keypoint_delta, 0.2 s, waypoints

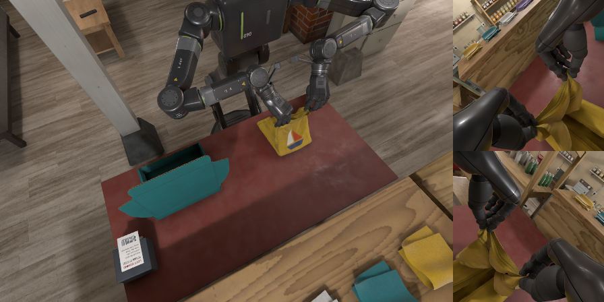R 185 756 553, 8 100 2, 78 -5 -63, 0, tips 16 39 125, 22 53 126, 4 51 125, -12 47 122, -28 49 109. L 299 756 611, -7 100 -5, -2 5 100, 0, tips 15 -40 124, 22 -50 126, 3 -48 124, -13 -46 122, -28 -48 109. Base. Camera 932, -4 88 48, 100 5 0

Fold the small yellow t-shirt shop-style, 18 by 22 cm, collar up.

R505481489500501499500501499t504535481i496478489m500491495r500501500l500501500 L506481490500499497500499497t505465481i496521490m502508495r500499500l500499500 B500500500
